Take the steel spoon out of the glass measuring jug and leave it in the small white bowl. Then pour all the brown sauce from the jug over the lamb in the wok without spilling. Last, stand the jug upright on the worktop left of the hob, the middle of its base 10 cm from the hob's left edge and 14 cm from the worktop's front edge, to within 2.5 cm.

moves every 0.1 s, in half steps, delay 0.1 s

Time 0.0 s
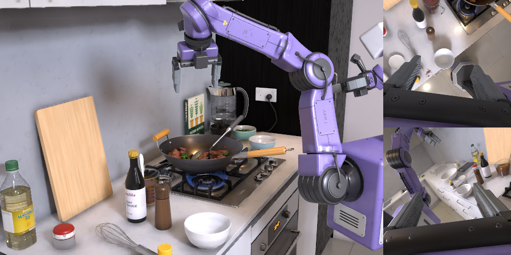C515 R620567627415509448453533582094e742586628 L502550552495590543597494524094e577540544

hold
L498500501
L495502509503502501500
L487506524507506501500
L479512544512510501500
L467518565516514501500e479502502
L459524584521516503500e474504501
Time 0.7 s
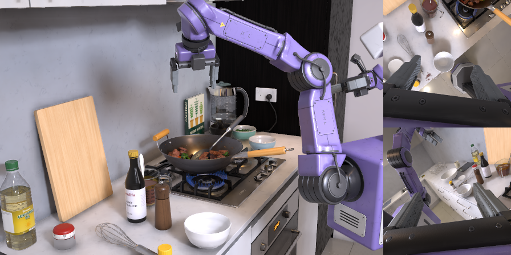C515 R620567627415509448453533582094e742586628 L500551557496588547598494519094e576540545

L450528602529520504500e468506502
L443532621534522506500e461508506
L438536637541522507500e454510507
L432540653546522509500e451512508
L428542664550518511500e446516508
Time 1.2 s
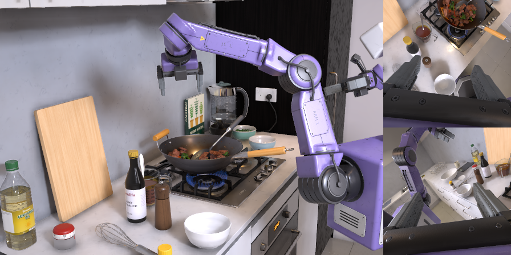C515 R620567627415509448453533582094e742586628 L489557580502576565600494504094e568542546

L425544670554514514500e442520508
L424546673556508515500e440522509
L422548674559502516500e437526508
L420550670557494517500e436528506
L418552662555486518500e436532505
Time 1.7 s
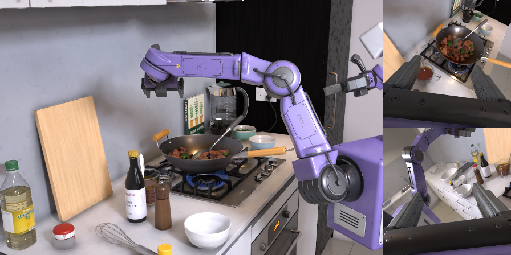C515 R620567627415509448453533582094e742586628 L475566612502548588600503496094e556546547

L417554649551478518500e436534505
L415560637545468516500e436536502
L415566619538460515500e438538501
L418574602528454511500e439540498
L422582582517450507500e440542496
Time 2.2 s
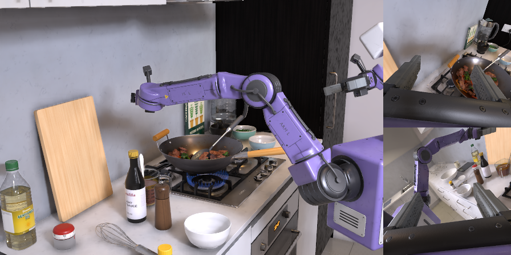C515 R620567627415509448453533582094e742586628 L461576637484522596598511514094e546552548

L428588566508448503500e444542494
L437596548498448496500e445544491
L448600534489450492500e448544490
L460604519480454487500e452542488
L475604508472460484500e455542486
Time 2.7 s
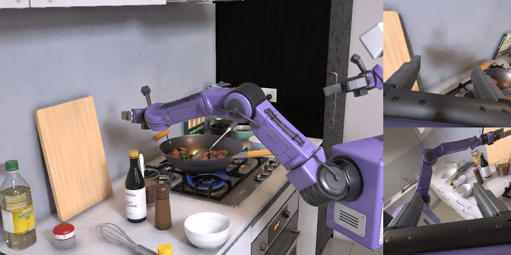C515 R620567627415509448453533582094e742586628 L448594648454520587589510545094e535560547

L488602497468466480500e459540484
L501598488465472475500e463538483
L512590483465478473500e465536483
L522582481465484470500e469534482
L528572480466490472500e472532483
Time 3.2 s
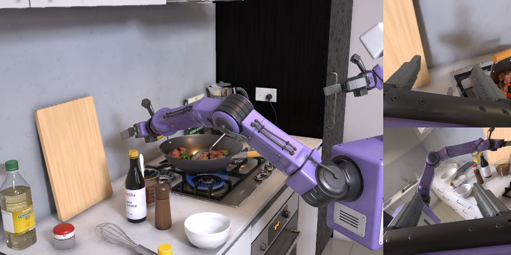C515 R620567627415509448453533582094e742586628 L447614647442546567579510561094e526569544

L532560478469496473500e474530484
L534550479472500474500e479526484
L534540479477502476500e482522486
L532532482481502478500e485518487
L526524485485502483500e488514490
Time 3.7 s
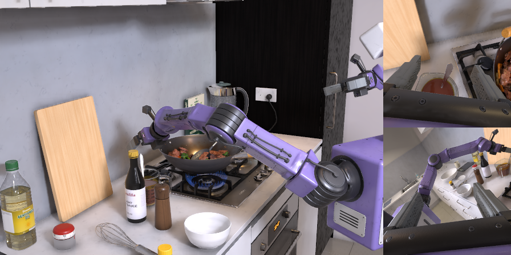C515 R620567627415509448453533582094e742586628 L453624644450566556579508561094e522573541

L520516490489502487500
L513510494494502492500
hold
L504502498
hold
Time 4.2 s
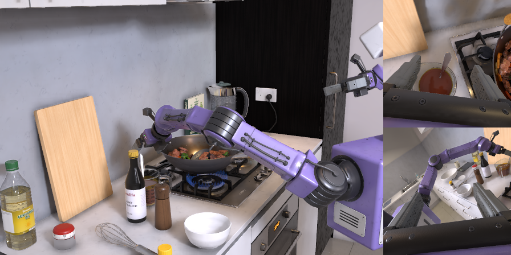C515 R620567627415509448453533582094e742586628 L455626642455571554580506559094e521575540

hold
L496508506500504500460
L491518513500508500460
L480536527500516500460
L471550536500522500489
L467560543500522500500
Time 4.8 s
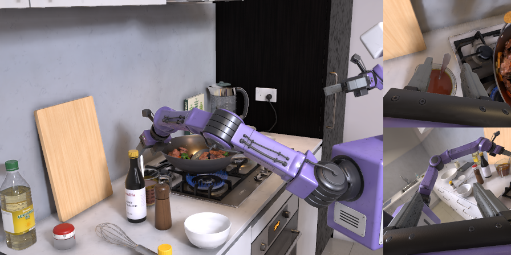C515 R620567626415509448453533582094e742586628 L455628644457571555582506556052e520577542

L468558540500518500500
L475546532500512500500
L485532523
hold
L496508506
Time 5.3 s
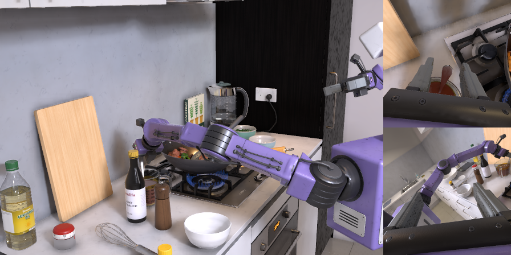C515 R620567627415509448453533582094e742586628 L449638651464572559588506547050e519590552

hold
hold
hold
L500500500500500500460
L500500500500500500460
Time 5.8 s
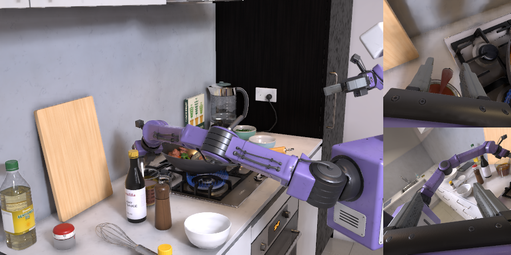C515 R620567627415509448453533582094e742586628 L449639652464572559588506547048e519591552

L500498500500500500468
hold
hold
hold
hold
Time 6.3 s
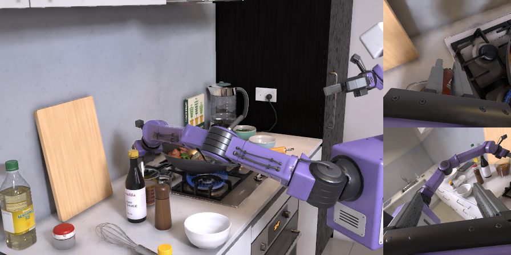C515 R620567627415509448453533582094e742586628 L449639652464572559588506547019e519591552

hold
R500496500 L500498500
R500486500e500488500 L500488500e499486498
R500472500e500472500 L500472500e499472498
R502454499e500454500 L502452499e499452498
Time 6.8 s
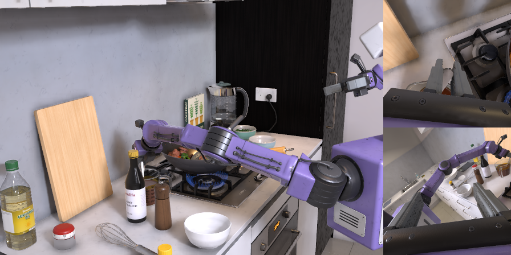C515 R620566627415509448453533582094e742585628 L449638652464572559588506547019e519589552

R501438497e499442498 L501438497e501440497
R501428497e497434499 L501426497e502434499
R500428500e497434499 L500428500e502436499
R500432500e497436499 L500430500e500436500
R500436500e500438500 L500438500e500438500
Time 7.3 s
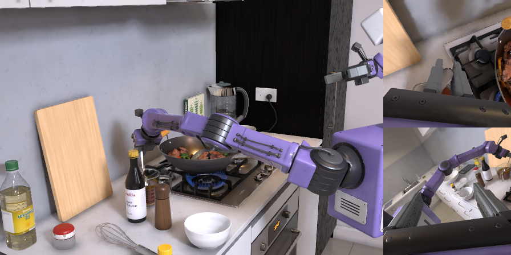C515 R620554626415509448453533582094e742573628 L449626652464572559588506547019e519578552

R500438500e500438500 L500438500e500438500
R500438500e500438500 L500438500e500438500
R500440500e500438500 L500438500e500438500
R500438500e500438500 L500438500e500436500
R500440500e502438499 L500440500e499436498
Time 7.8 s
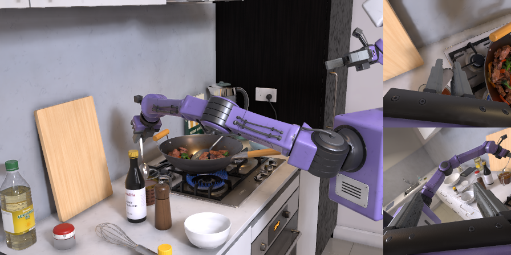C515 R620542627415509448453533582094e742561628 L449614652464572559588506547019e519566552

R500446500e502442499 L500446500e499438498
R502460499e502454499 L500460500e500454500
Le500472500
hold
hold
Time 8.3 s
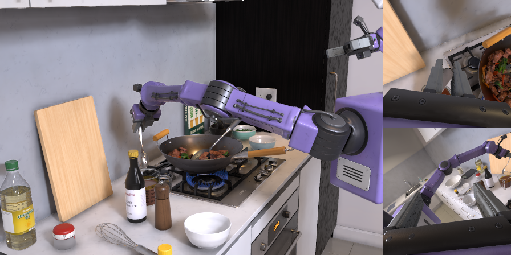C515 R620534626415509448453533582094e742553627 L449606652464572559588506547019e519558552

hold
hold
hold
L512500488497498499500
L526502476494498496500
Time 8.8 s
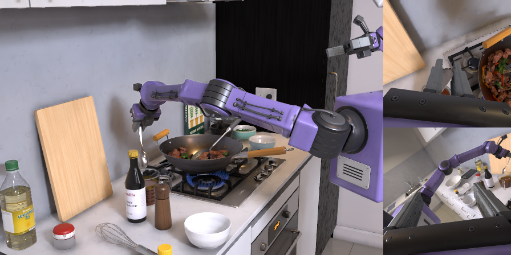C515 R620533627415509448453533582094e742553627 L449606652464572559588506547019e519558552

R500500500 L552508452488494493500
L577512429481492489500
L597516406476488487500
L609520394473486486500e516416419
L610524387471486485500
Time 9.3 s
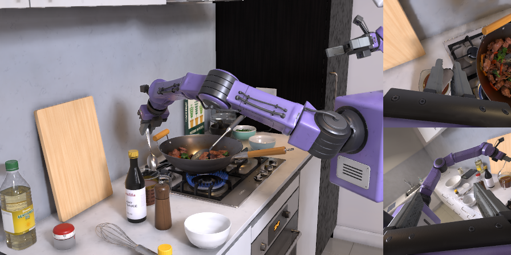C515 R620534627415509448453533582094e742553627 L458607643465577552587506549019e518549542

L603530383471486485500
L593538379471486485500
L584544375473486486500
L573552371476488487500
L567558368476488487500e513480427
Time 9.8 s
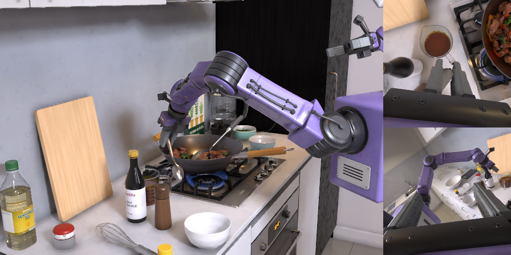C515 R620534627415509448453533582094e742553627 L478614619468589533582508556019e522536524

L560564367479490488500e512484429
L556566364479490488500
L552568368480490490500
L550572374480490490500
L542578390483492493500
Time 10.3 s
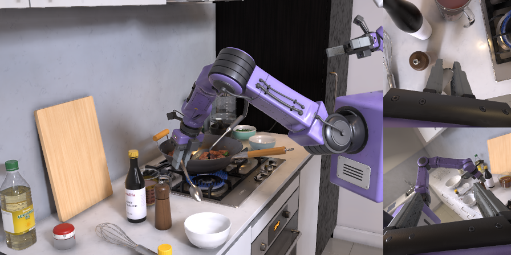C515 R620533627415509448453533582094e742553627 L489626594473594519579510561019e524534511

L533588413486494494500
L521598443
L513606467494498496500
L506600486
L502586495
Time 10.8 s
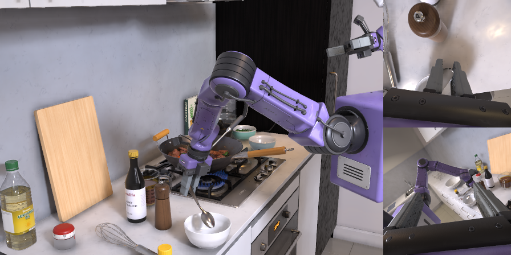C515 R620533626415509448453533582094e742553627 L494641580475596512577512562019e523536510

L502560499
L500538500
L502520499
hold
hold
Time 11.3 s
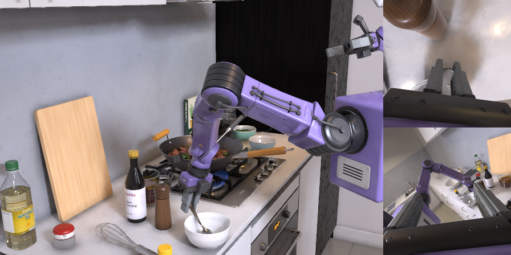C515 R620533627415509448453533582094e742553627 L495654580476596511577512562019e519542514

L500502500
hold
hold
L500502500500500500523
hold
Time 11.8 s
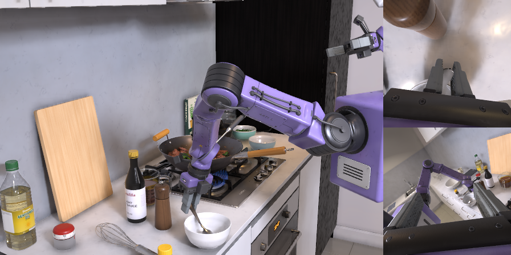C515 R620534627415509448453533582094e742553627 L495654580476596511577512562019e518543514

hold
hold
L500496500
L504484498
L507468497500500500508
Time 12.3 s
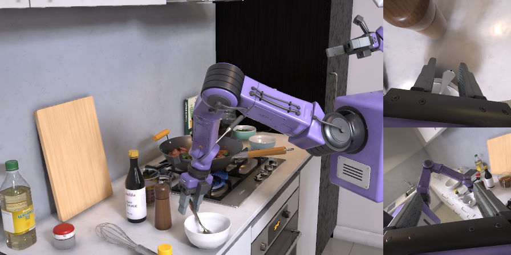C515 R620533627415509448453533582094e742553627 L495654580476596511577512562042e518543514

L513442500501498502500
L517424512504494503500
L514424542505486506500e523460511
L505436575509476509500e513472545
L497454604512468512500e503484579
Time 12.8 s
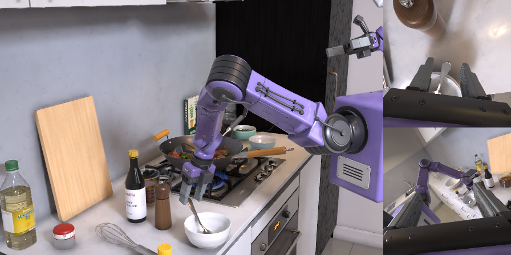C515 R620533626415509448453533582094e742553627 L497643582474596512574512566050e522536513

L489466623515464513500e500494600
L482476629516462514500
L477480627519460515500
L469484619519458515500
L462486614519458517500
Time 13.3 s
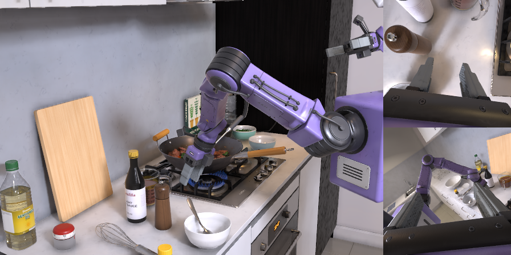C515 R620534627415509448453533582094e742553627 L495637602463592512557512581050e523535529

L456488610519458517500
L451494606519458517500
L450508593519458517500
L449526578519460517500
L454542551517464516500
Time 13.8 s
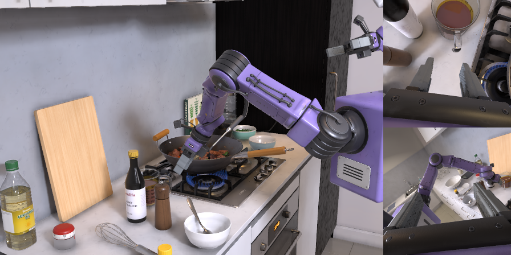C515 R620534627415509448453533582094e742553627 L486636625449585510529506596050e526542553

L459550529515472513500
L469540510509482509500
hold
hold
hold
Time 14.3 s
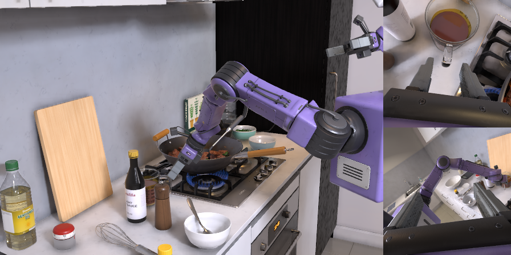C515 R620534627415509448453533582094e742553627 L480643630442581508514500599050e527548560

L500500500
hold
L498502501
L494510501502498499500
L487520502
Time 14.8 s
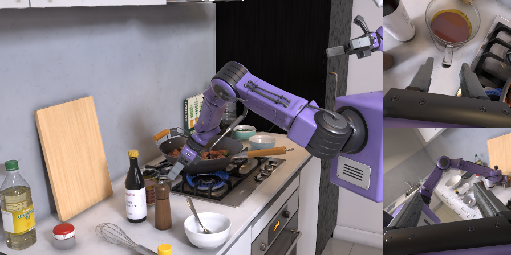C515 R620534627415509448453533582094e742553627 L479643630442581508514500599050e527548560

L475538503500496500500
L463554507500496500500
L458562509500496500500
L460558508500496500500
L470544506
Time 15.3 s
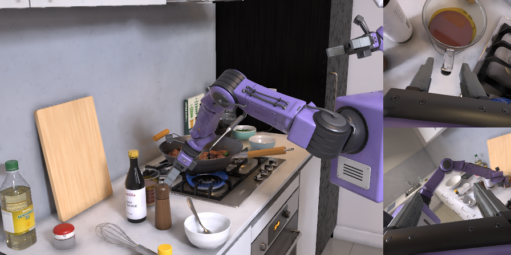C515 R620533627415509448453533582094e742553627 L474651631442581507511500599050e526557564

L479530502
hold
hold
hold
hold
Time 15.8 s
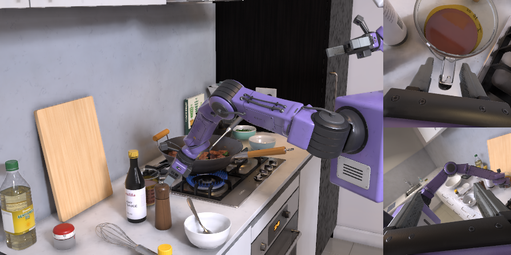C515 R620533627415509448453533582094e742553627 L471656632442581506510500599050e526561565

L500500500500500500460
L500500500500500500460
L500500500500500500460
L500500500500500500480
L500498500
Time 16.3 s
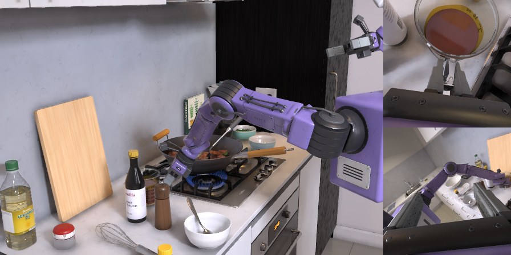C515 R620533627415509448453533582094e742553627 L471657632442581506510500599017e526561565

L500490500
L499476498
L499454498500502500500e503464488
L498426496501504502500
L499398498503512505500
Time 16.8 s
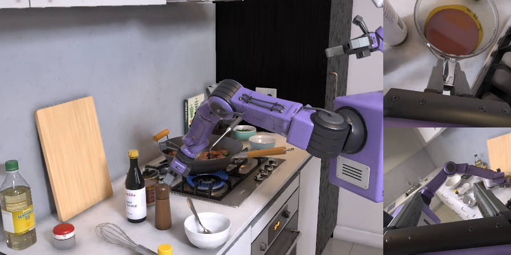C515 R619534627415509448453533582094e742553627 L470655631444583506510500599017e525558563

L501374497502520508500
L504364498501526506500
L503360501501530506500
L501360502501532506500
L501364502503532505500
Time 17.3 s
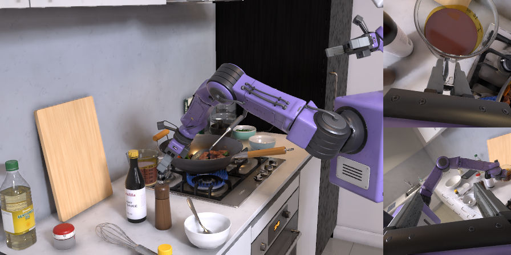C515 R620534627415509448453533582094e742553627 L470635631445583513522500597017e524547555

L501378502503528505500
L503402501503522505500
L503434501501514506500
hold
hold
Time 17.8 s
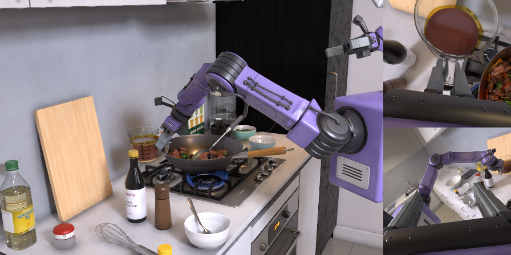C515 R620534627415509448453533582094e742553627 L470615631448583523539499592017e524539544

L500486500503502505500
hold
hold
L508488498503502505500
L514490502501506506500
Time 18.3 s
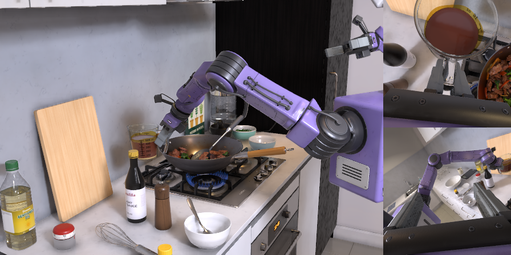C515 R620534627415509448453533582094e742553627 L470614631449583523541500591017e524539544

L525490506500512504500
L537488507497520504500
L553486508494530501500
L565486511492536502500
L575484513491542500500
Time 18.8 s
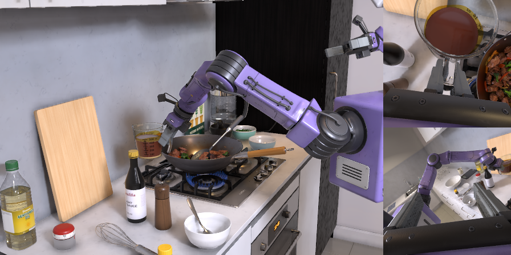C515 R620534627415509448453533582094e742553627 L475614632452584527551502586017e524538541

L578486513491544500500e506484484
L582486513491546500500
L579486513491546500500
L581486512493546499500
L581486512492546497500
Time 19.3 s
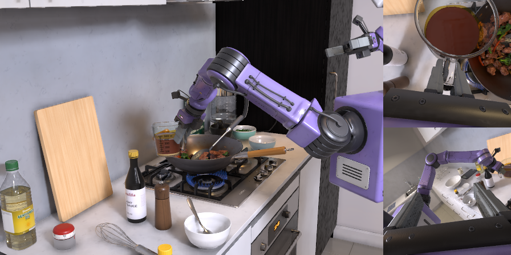C515 R620534627415509448453533582094e742553627 L490613635464587533574506567017e524536539

L581486512492546497500
L581486512492546497500
L579484513493546499500
L577484512491546500500
L566482508490542498500
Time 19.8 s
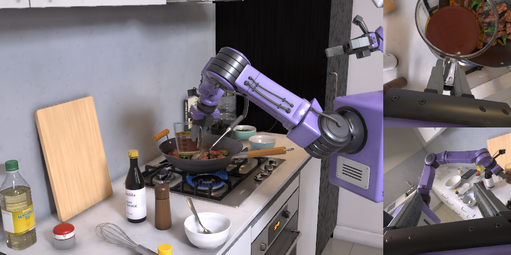C515 R620534627415509448453533582094e742553627 L505612638477591535591507540017e524536538

L554482507488538499500
L537480502485534501500
L523478502483530502500
L508474498481526502500
L495472498481522502500
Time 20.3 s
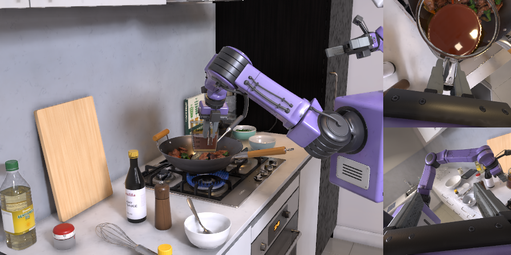C515 R620534627415509448453533582094e742553627 L514610638486595527598510516017e526535543

L487472495480518505500
L482474495480518505500
L481474498481516507500
L482476500481516507500
L483478502484516508500
